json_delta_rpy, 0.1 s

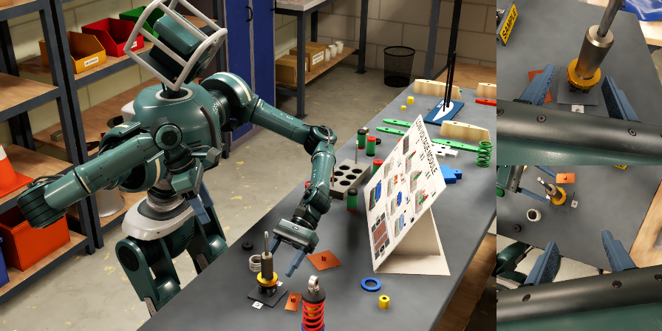R 331 -277 304, 31 18 -93, 50 -87 0, 60. L 429 -125 80, -10 -86 -51, -99 12 0, 67. Base. Camera 1084 -1223 1067, -49 73 -48, 84 54 -3

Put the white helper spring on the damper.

{"right": {"position": {"x": -0.2, "y": 7.9, "z": -8.0}, "rotation": {"roll": 0.1, "pitch": -0.7, "yaw": 1.5}}, "left": {"position": {"x": 4.7, "y": 6.6, "z": 3.3}, "rotation": {"roll": 1.3, "pitch": -0.1, "yaw": 3.9}}}
